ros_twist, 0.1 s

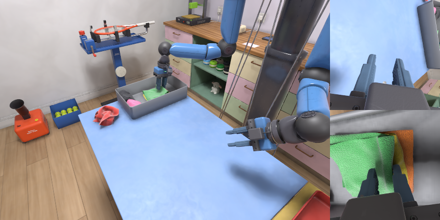R 364 -395 54, 17 -1 -99, -99 0 -17, 26. L 437 170 147, 32 -72 -61, -40 -69 60, 30. Base. Camera 850 402 607, -42 -66 -62, -83 56 -3

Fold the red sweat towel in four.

right_twist: {linear: {x: -0.033, y: -0.004, z: 0.021}, angular: {x: 0.00, y: 0.23, z: 0.00}}
right_gripper: {position: 0.026}
left_twist: {linear: {x: 0.000, y: 0.000, z: 0.000}, angular: {x: 0.00, y: 0.00, z: 0.00}}
left_gripper: {position: 0.030}
cmd_vel: {linear: {x: 0.000, y: 0.000}, angular: {z: 0.00}}
